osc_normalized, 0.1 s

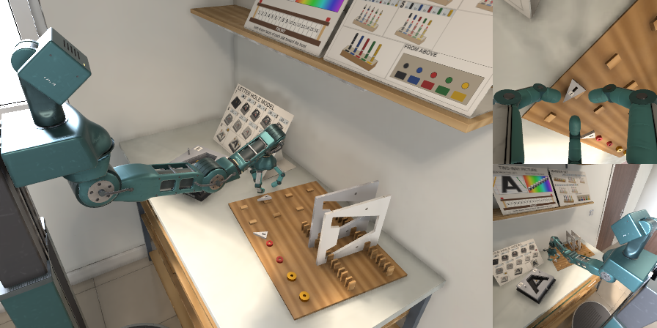R 651 96 899, 2 -18 -98, 14 -97 18, 47, tips 0 -32 136, 27 16 136, -27 16 137. Base. Camera 55 -792 1713, 42 72 -55, 87 -50 1

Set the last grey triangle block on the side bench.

[0.000, -0.011, -0.055, 0.000, 0.002, -0.015, 0.37, 0.000, 0.000, 0.000, 0.000, 0.000, 0.000, 0.000, 0.000, 0.000, 0.000, 0.000, 0.000]
